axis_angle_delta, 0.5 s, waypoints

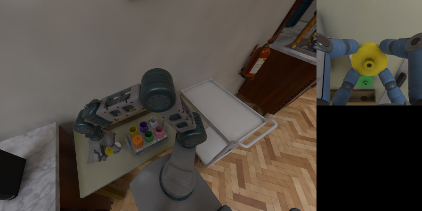R 344 231 124, 0 1 -100, 72 69 1, 50, tips 0 -34 157, 34 0 157, 0 35 158, -35 0 157. Base. Camera 8 125 753, 57 -32 -76, -49 -87 0

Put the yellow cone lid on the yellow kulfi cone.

position: 4.8 -12.1 4.3; rotation: -0.94 0.28 -0.20 0.5; gripper: 3.5; thumb: 0.0 0.7 -0.2; index: -1.2 0.0 -0.4; middle: 0.0 -1.4 -0.4; ring: 1.2 0.0 -0.4
base: 0.0 0.0 0.0
